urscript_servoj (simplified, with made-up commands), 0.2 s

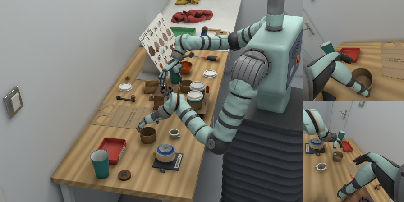R joints 47 30 -42 95 87 -77 34, 462 -8 205, -23 21 -95, 67 74 0, 81, tips 13 -11 103, 18 89 104, 4 89 105. L joints 10 18 -25 105 10 -90 125, 481 207 89, 42 -27 -87, -56 -83 -1, 81, tips 13 11 103, 18 -89 104, 3 -89 105. Torso joints 357. Base. Camera -322 1490 1182, 44 -72 -54, -87 -48 -6
right: servoj([0.8233, 0.5262, -0.7370, 1.6521, 1.5200, -1.3477, 0.5849])
right: rq_move(0)
right: set_thumb([0.013, -0.011, 0.103])
right: set_index([0.018, 0.089, 0.104])
right: set_middle([0.004, 0.089, 0.105])
left: servoj([0.1821, 0.3158, -0.4285, 1.8256, 0.1714, -1.5745, 2.1740])
left: rq_move(0)
left: set_thumb([0.013, 0.011, 0.103])
left: set_index([0.018, -0.089, 0.104])
left: set_middle([0.003, -0.089, 0.105])
set_torso([0.357])
set_base([0.000, 0.000, 0.0000])

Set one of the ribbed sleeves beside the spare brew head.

left: servoj([0.1815, 0.3226, -0.4282, 1.8291, 0.1787, -1.5695, 2.1658])
set_base([0.000, 0.000, -0.0002])
